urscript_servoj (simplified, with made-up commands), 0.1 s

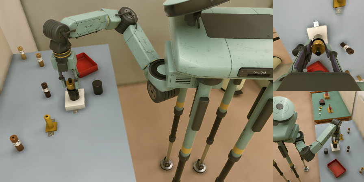R joints 62 116 -65 109 -57 103 142, 621 10 115, 0 0 -100, 100 7 0, 40. Torso joints 553. Base. Camera 318 709 767, 2 -71 -70, -100 -3 0
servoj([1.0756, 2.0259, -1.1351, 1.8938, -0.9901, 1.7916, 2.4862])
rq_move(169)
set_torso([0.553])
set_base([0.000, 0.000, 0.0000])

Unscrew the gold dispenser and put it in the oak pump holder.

servoj([1.0759, 2.0261, -1.1365, 1.8941, -0.9895, 1.7897, 2.4876])
rq_move(199)
set_base([0.000, 0.000, -0.0001])
